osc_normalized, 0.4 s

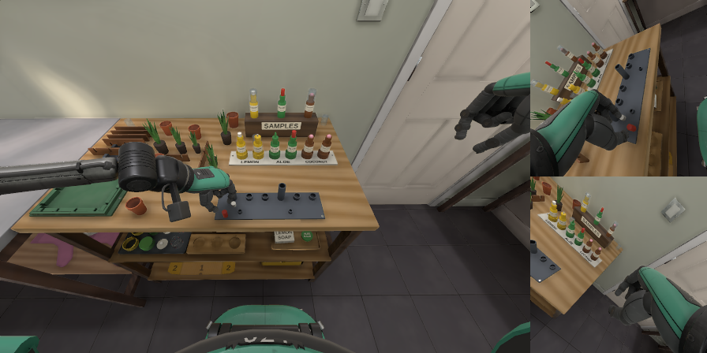R 391 -369 272, 0 0 -100, 98 18 0, 10, tips 15 29 125, 15 65 125, 6 43 74, -10 40 66, -21 39 59. L 386 114 66, 0 0 -100, -63 78 0, 14, tips 15 -26 124, 15 -68 126, 6 -43 74, -10 -41 66, -22 -39 60. Base. Head 0 42. Camera 132 0 464, 66 0 -75, 0 -100 0

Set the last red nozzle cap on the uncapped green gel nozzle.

[0.000, 0.000, 0.000, 0.000, 0.000, 0.000, 0.79, 0.000, 0.000, 0.000, 0.000, 0.000, 0.000, 0.000, 0.000, 0.000, 0.000, 0.000, 0.000, 0.000, 0.000, 0.000, -0.005, 0.008, -0.032, 0.001, 0.004, -0.013, 0.71, 0.000, 0.000, 0.000, 0.000, 0.000, 0.000, 0.000, 0.000, 0.000, 0.000, 0.000, 0.000, 0.000, 0.000, 0.000, 0.000, 0.000, 0.000, 0.000, 0.000]
